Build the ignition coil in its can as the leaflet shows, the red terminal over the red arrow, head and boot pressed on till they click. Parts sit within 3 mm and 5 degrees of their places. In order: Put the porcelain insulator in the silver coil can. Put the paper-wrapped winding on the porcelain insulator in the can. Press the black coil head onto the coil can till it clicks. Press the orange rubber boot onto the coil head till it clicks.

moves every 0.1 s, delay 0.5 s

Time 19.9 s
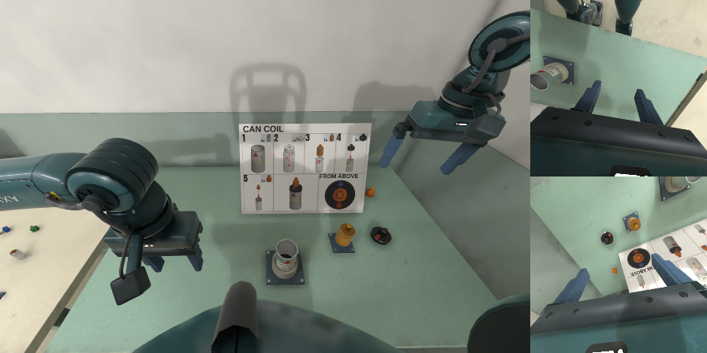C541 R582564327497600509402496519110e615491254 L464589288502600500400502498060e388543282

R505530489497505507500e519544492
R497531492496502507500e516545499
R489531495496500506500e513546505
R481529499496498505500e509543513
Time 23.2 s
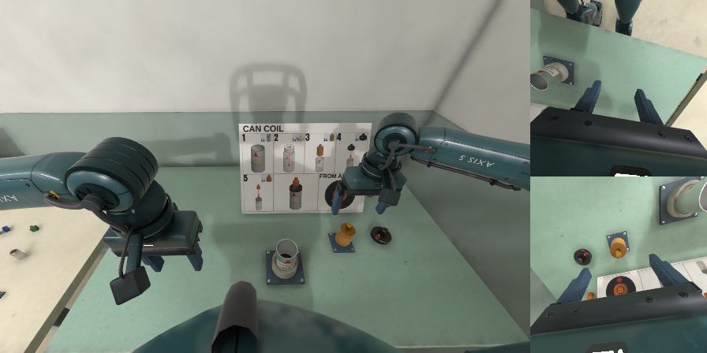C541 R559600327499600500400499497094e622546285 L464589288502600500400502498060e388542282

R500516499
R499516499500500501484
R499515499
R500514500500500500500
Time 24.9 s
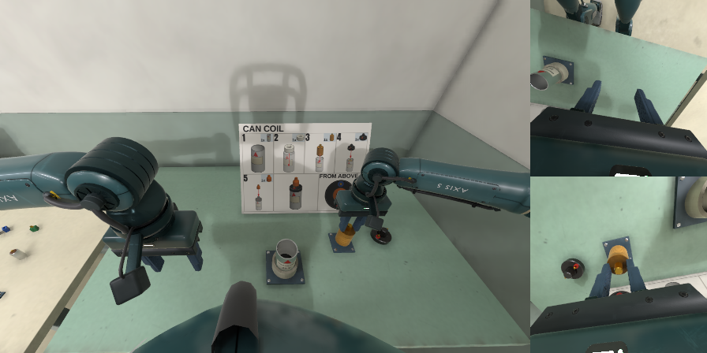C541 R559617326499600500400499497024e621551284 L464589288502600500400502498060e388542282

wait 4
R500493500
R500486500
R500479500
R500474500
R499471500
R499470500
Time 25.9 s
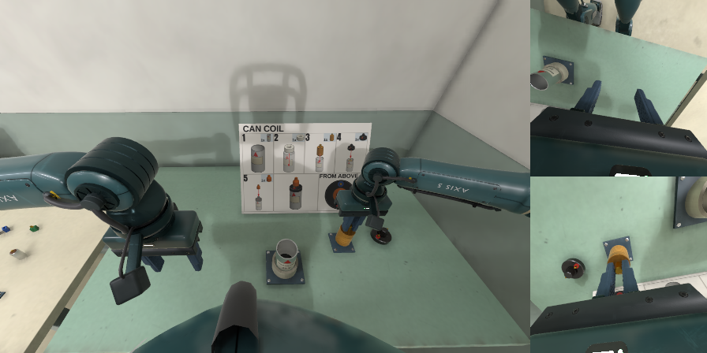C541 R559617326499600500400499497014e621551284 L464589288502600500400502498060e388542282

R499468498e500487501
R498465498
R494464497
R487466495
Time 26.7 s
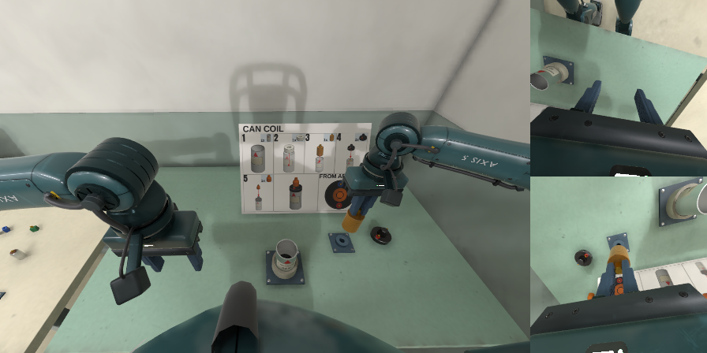C541 R558596326499600500400499497014e622544284 L464589288502600500400502498060e388542282

R466496485
R467497486e479495520
R467500486e477495520
R468502486
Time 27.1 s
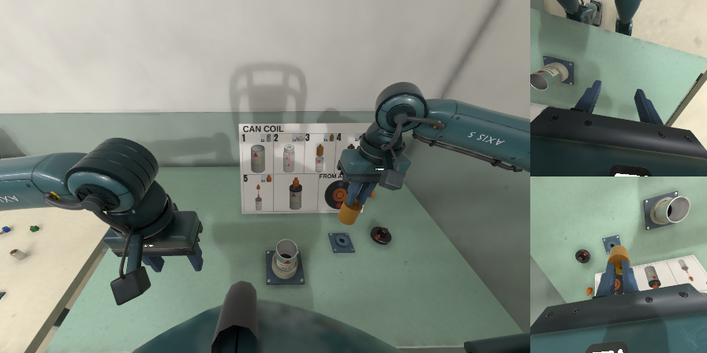C541 R548584321499600500400499497014e616541292 L464589288502600499400502498060e388543282

R470503488
R472502490
R474503491 L500500500
R477505491
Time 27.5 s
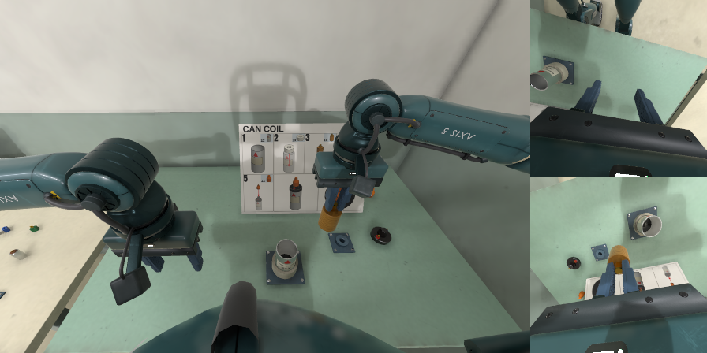C541 R534582315499600500400499497014e606539301 L464589288502600499400502498060e388542282

R482506493
R487506495
R493503498
hold
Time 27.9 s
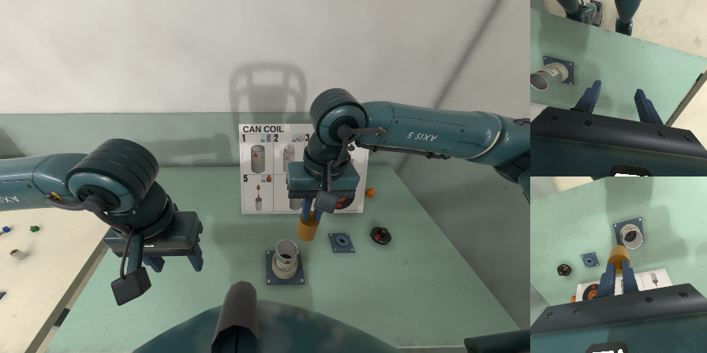C541 R522584310499600500400499497014e595540308 L464589288502600500400502498060e388543282

R500498500
hold
R500499500
R499502500
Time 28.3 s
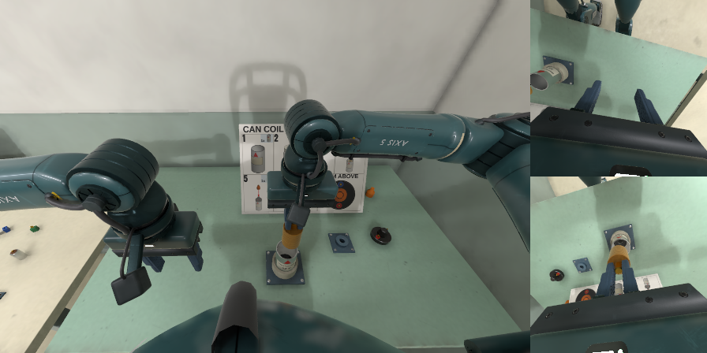C541 R515587308499600499400499497014e590541311 L464589288502600500400502498060e388543282

R499507501
R498511501
R499514500
R499516499
R500517500
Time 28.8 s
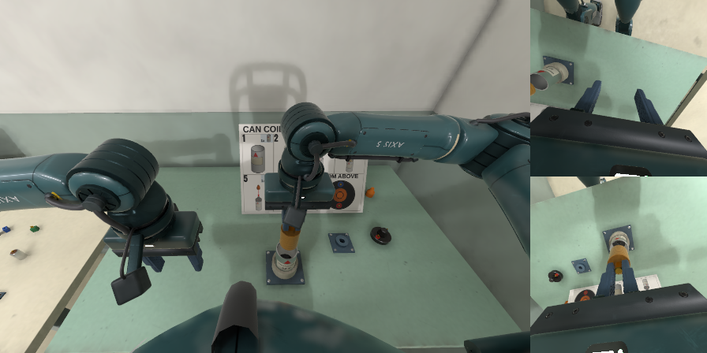C541 R515588308499600500400499497014e590542311 L464589288502600500400502498060e388543282

R500518500
R501519500
R500518500
R500516501
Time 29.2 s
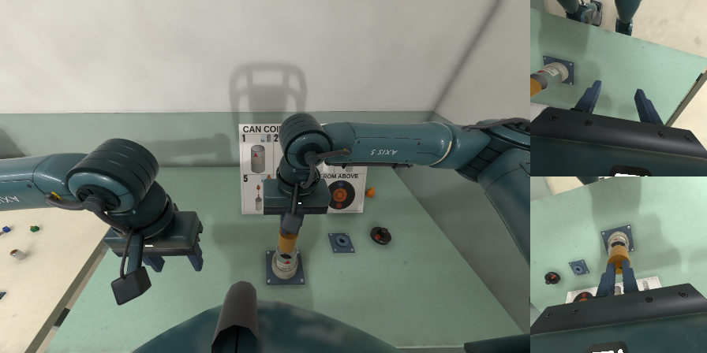C541 R514592308499600499400499497014e589544311 L464589288502600500400502498060e388543282

R499512500
R500509500
hold
R500500500
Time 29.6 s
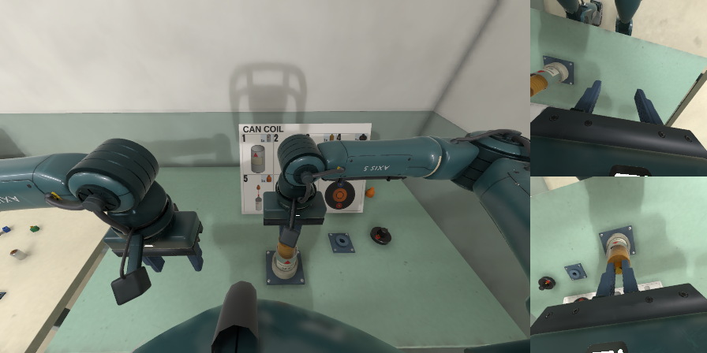C541 R514602308499600499400499497014e590549311 L464589288502600500400502498060e388543282

hold
hold
R500500499
R500501499
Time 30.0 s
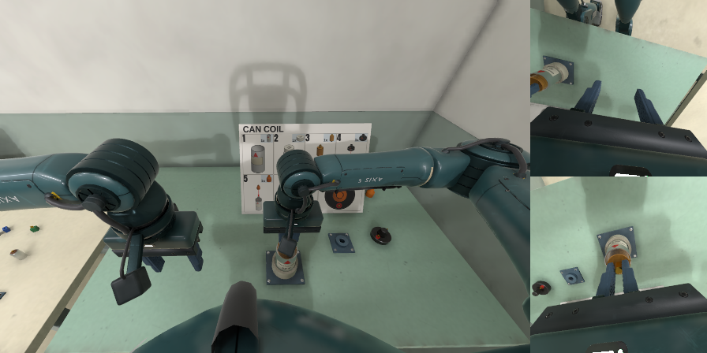C541 R514607308499600500400499497014e590552310 L464589288502600500400502498060e388543282

R500503499
R500504500
R500504500
R500504500
R500504500
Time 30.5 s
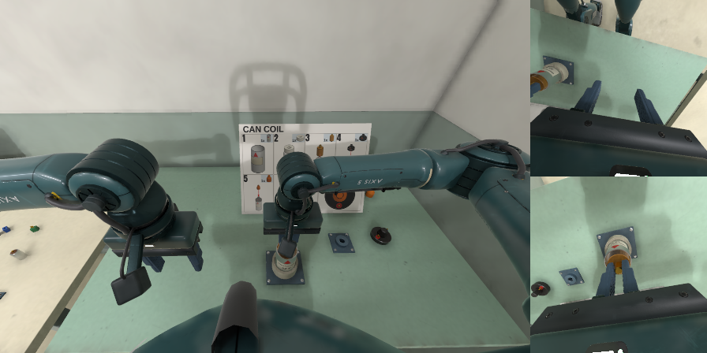C541 R514608308499600499400499497014e590552310 L464589288502600500400502498060e388543282

R500504500
R500503499
R500502499
R500502500
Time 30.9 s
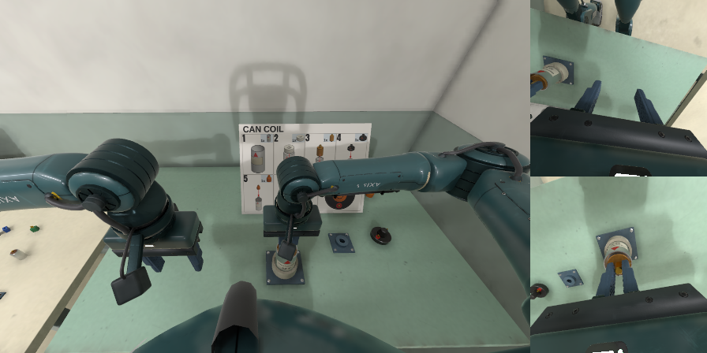C541 R514610308499600500400499497014e589553310 L464589288502600500400502498060e388543282

R499502500
R499502500
R500501500
R500501500
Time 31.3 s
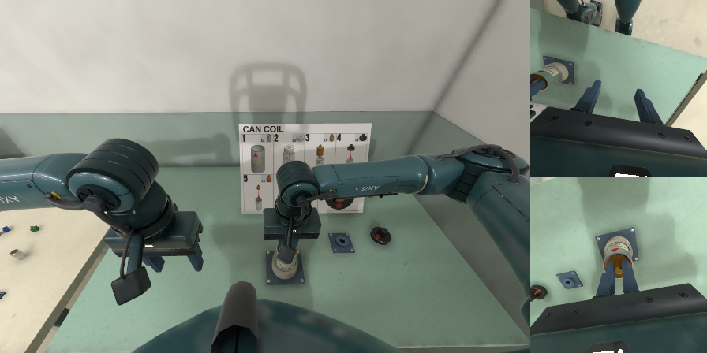C541 R514612308499600499400499497014e589554310 L464589288502600500400502498060e388543282

R500502501
R500499500
hold
R500499500
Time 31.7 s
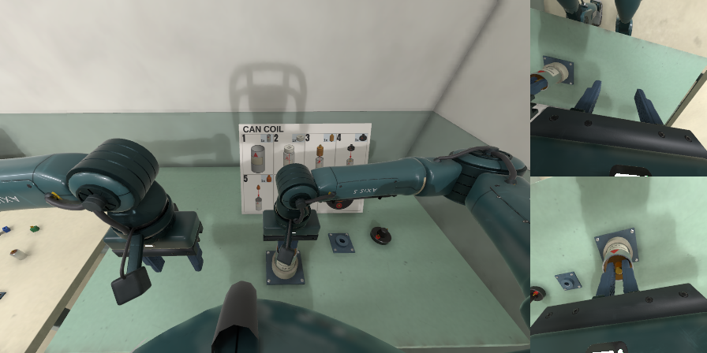C541 R514613308499600500400499497014e589555310 L464589288502600500400502498060e388543282

hold
hold
hold
R500500500500500500514
R500500501500500500504
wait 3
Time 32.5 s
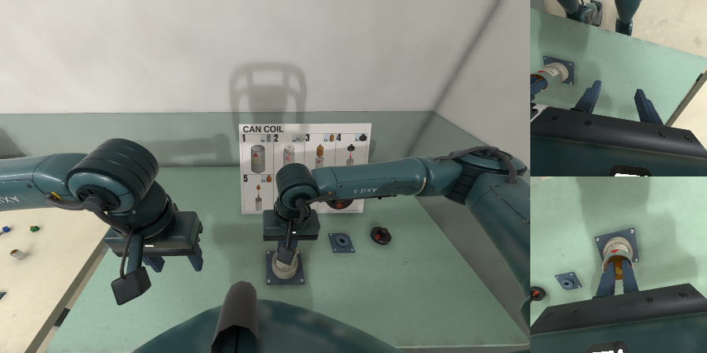C541 R514613308499600499400499497014e589555310 L464589288502600500400502498060e388543282

hold
R500496500
R500492500
R499487500
R500483500
R500480500
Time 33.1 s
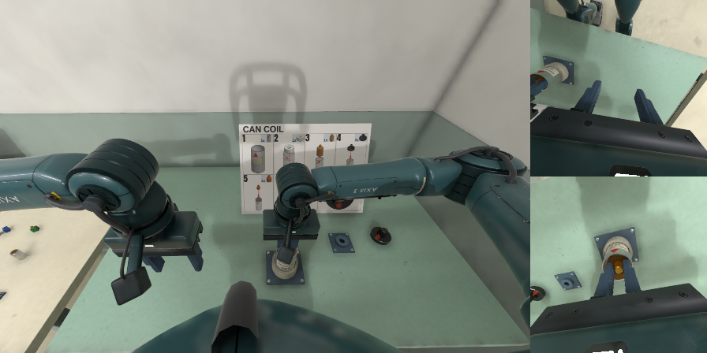C541 R514613308499600499400499497018e589555310 L464589288502600500400502498060e388543282

R502479500500500500503
R506484501500503500500
R513490503500507500504
R519494506500510500500
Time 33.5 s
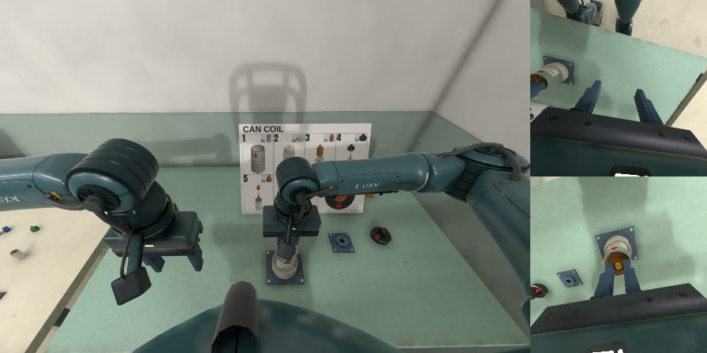C541 R513609308499600499400499497018e589553310 L464589288502600500400502498060e388543282

R524496508500511500503
R528497509500511500500
R532498509500511500500
R537501510500512500500
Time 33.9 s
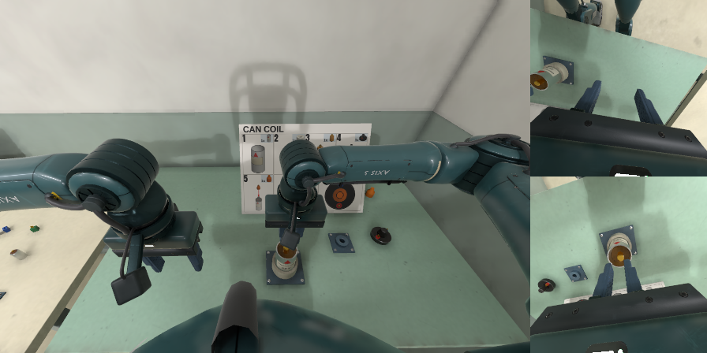C541 R515601309499600500400499500023e591549310 L464589288502600500400502498060e388543282

R541503512500513500505
R543503514500513499500
R543502514500513499503
R544502515500513500500
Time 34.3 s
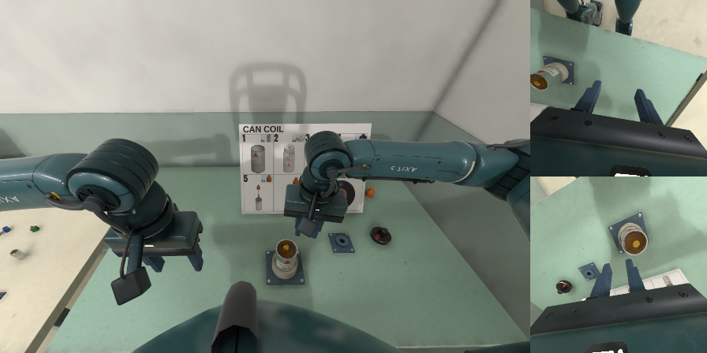C541 R526600312498600500401498516026e600548305 L464589288502600500400502498060e388543282

R546502515500514500500
R547502515500514500500
R545503514500513499500
R544503513500513499500
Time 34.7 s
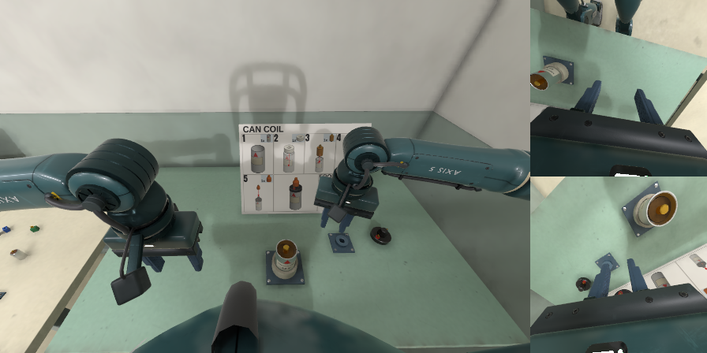C541 R546601318499600500407499536034e616547291 L464589288502600500400502498060e388543282

R544503512500513500500
R544506511500513500500
R541511509500513499500
R532518507500513499500
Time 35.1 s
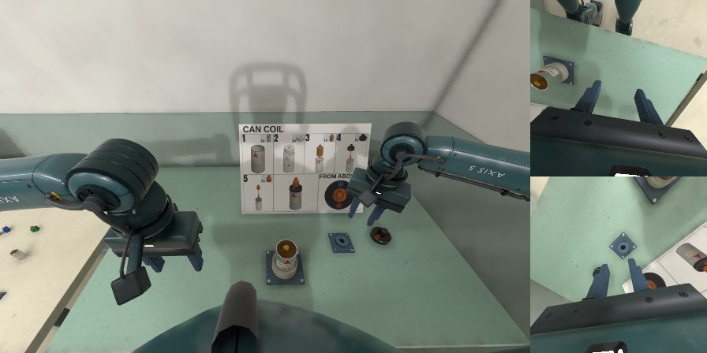C541 R565602325498600500416498554034e626546278 L464589288502600500400502498060e388543282

R522524506500512500500
R513528504501511500500
R506528501501511500500e499502502
R501525500500510500500
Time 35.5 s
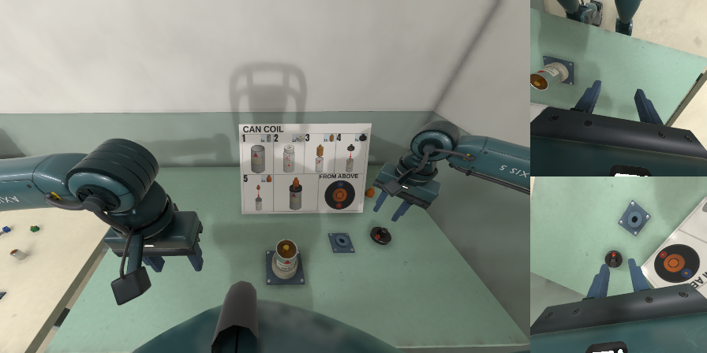C541 R582604329498600500426499568034e629545271 L464589288502600500400502498060e388543282

R499520500500509500500
R499512499
hold
hold
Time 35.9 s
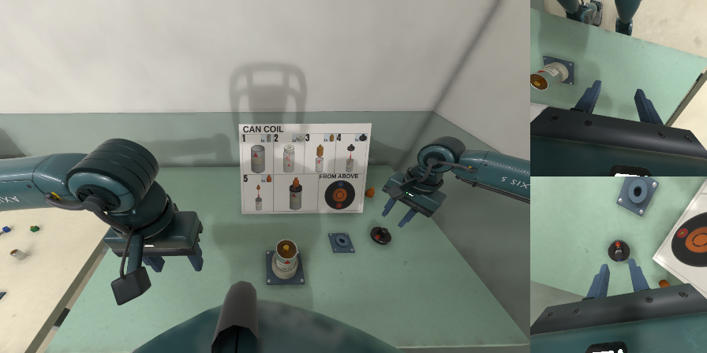C541 R590614331499600501439499579034e630546268 L464589288502600500400502498060e388543282

hold
hold
R500504501
R500508502500500499497
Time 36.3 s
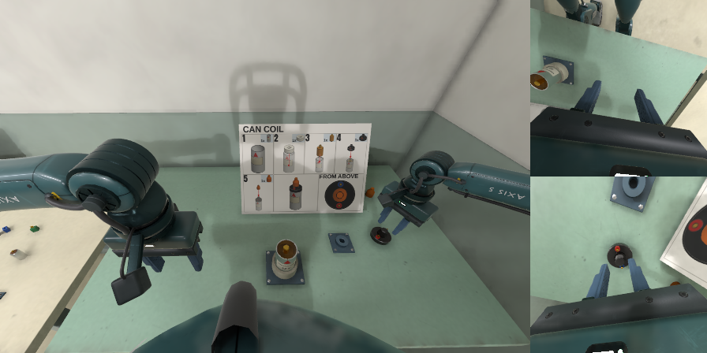C541 R590621331499600501448499585034e630547269 L464589288502600500400502498060e388543282

R500512502
R499514502500500500497
R500514501
R501513500
R501512500
R500510500
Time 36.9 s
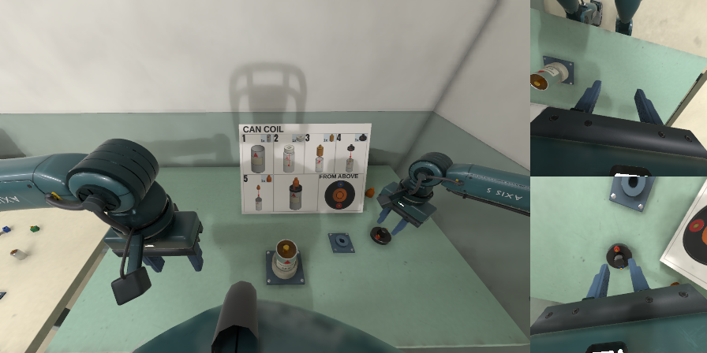C541 R590623331500600501447499585031e629548270 L464589288502600500400502498060e388543282

hold
R500501500
hold
hold
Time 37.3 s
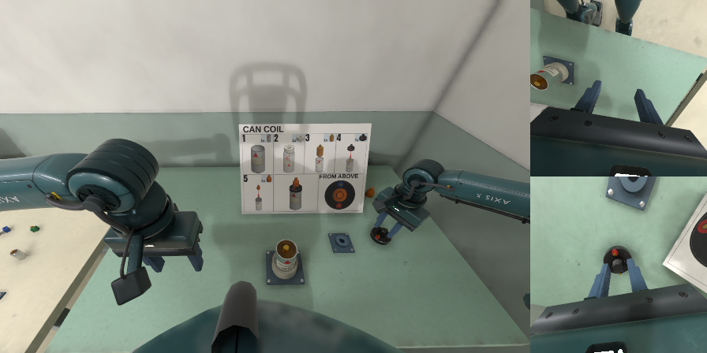C541 R590629332499600501447499585031e629550271 L464589288502600500400502498060e388543282

R501499500500500500496
R501499500500500500470
hold
R500499500
hold
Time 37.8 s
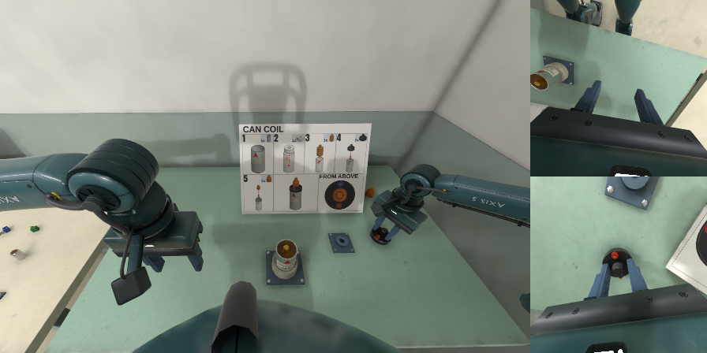C541 R590631332499600501447499585031e628550272 L464589288502600500400502498060e388543282

hold
hold
R500500500500500500515
R500500500500500500505
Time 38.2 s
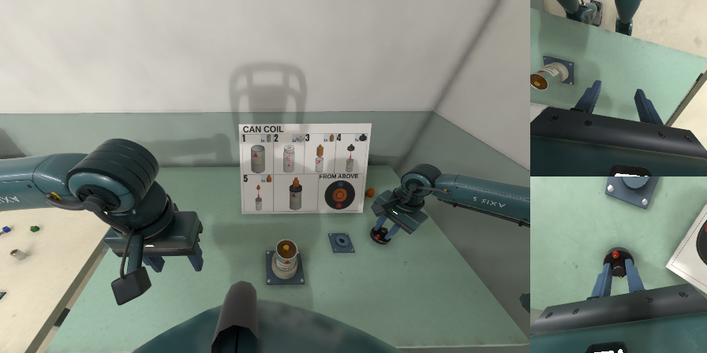C541 R591631332499600501447499585025e629550271 L464589288502600500400502498060e388543282

hold
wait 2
R500501500
R500502500
R501503500
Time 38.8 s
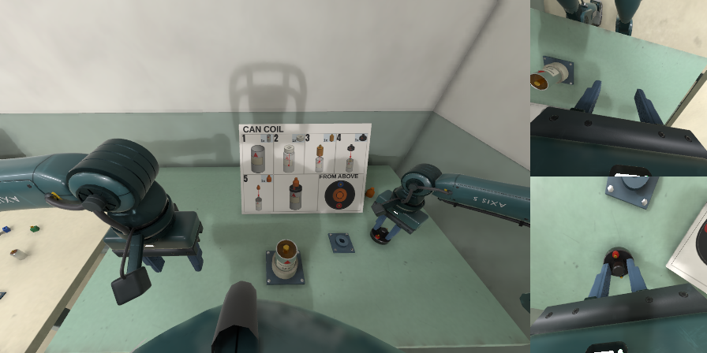C541 R591630332499600501447499585030e629550271 L464589288502600500400502498060e388543282

R501503500
hold
hold
R500500500500500500471
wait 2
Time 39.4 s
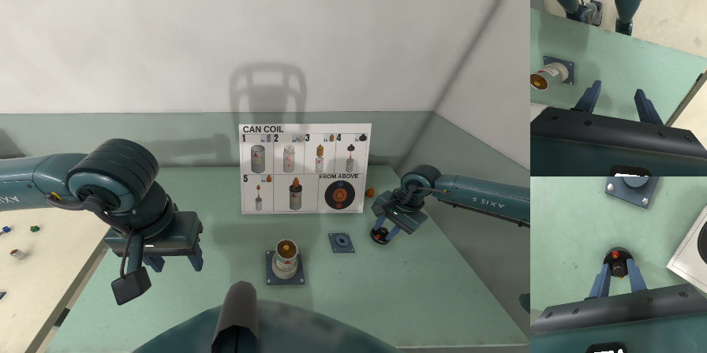C541 R591631332499600501447499585030e629550272 L464589288502600500400502498060e388543282

hold
hold
hold
R499492500
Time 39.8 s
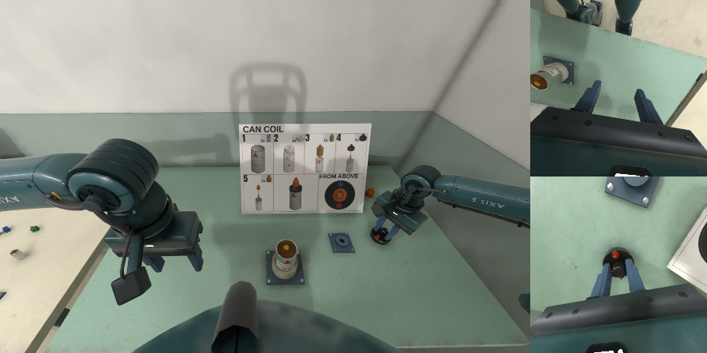C541 R591632332499600501447499585025e629550272 L464589288502600500400502498060e388543282

R498484499
R497475499501498500500
R497470499500495500500
R497466500500491500500
R497465499500489500500
R495463499500489500500
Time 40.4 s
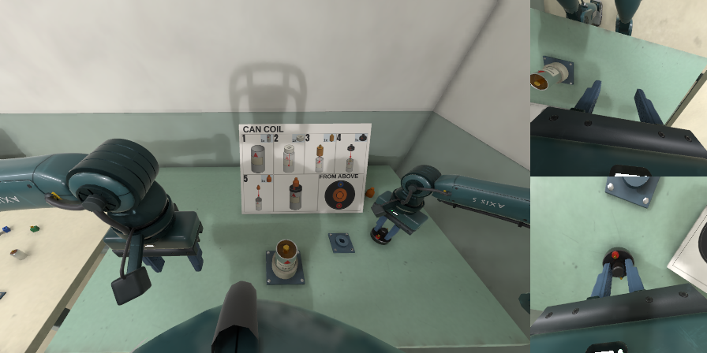C541 R591629332499600501447499585025e629550271 L464589288502600499400502498060e388543282

R490462498499488500500
R481464495499487499500
R471470492500486499500
R462478489500486500500e493494517
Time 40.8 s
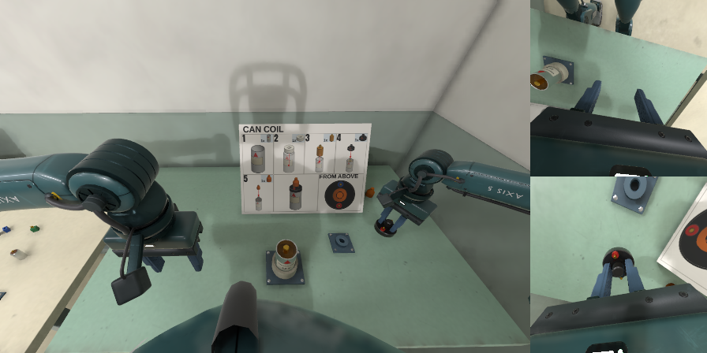C541 R589617331499600501440498580025e630547268 L464589288502600500400502498060e388543282

R455487487499486500500
R451494486500486500500
R450500485500486501500
R450501484500485501500
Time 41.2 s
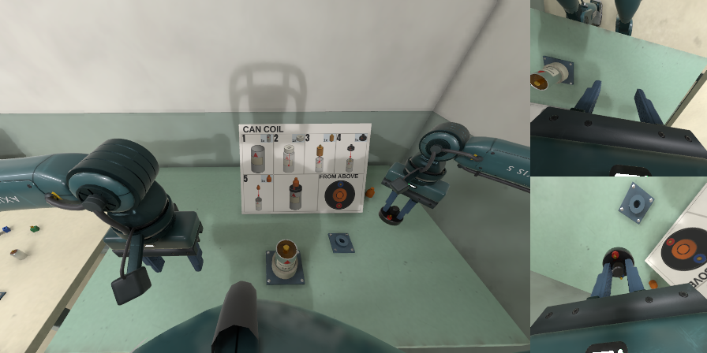C541 R585603330499600501428499570025e630545269 L464589288502600500400502498060e388543282

R450501484499485500500
R452500484499486500500
R454500485500486501500
R456501487500486501500e469502530
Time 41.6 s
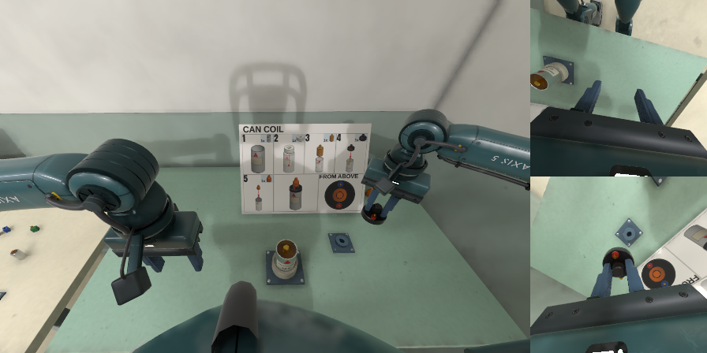C541 R564596324500600501414499551025e624544281 L464589288502600500400502498060e388543282

R458502489500487500500e468500529
R461502489500488500500
R463503489500488500500
R467505490500488501500
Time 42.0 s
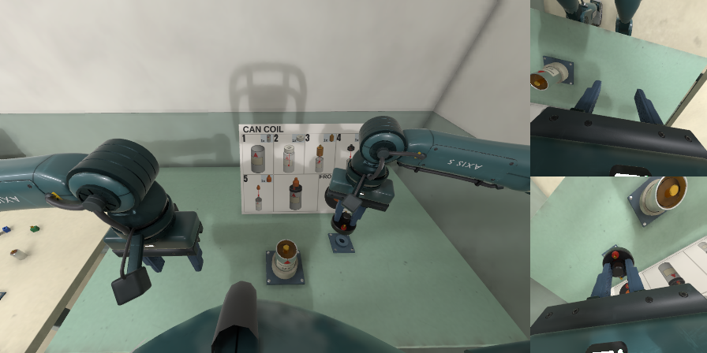C541 R544597317500600500405500532025e613546295 L464589288502600500400502498060e388543282

R471507492500489501500
R478509494500493500500
R484510496500496500500
R491507498
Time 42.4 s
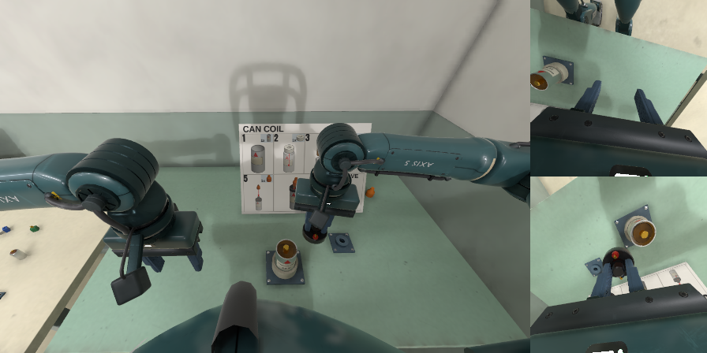C541 R528597313500600500401500515025e603546304 L464589288502600499400502498060e388543282

R497503499
hold
hold
hold
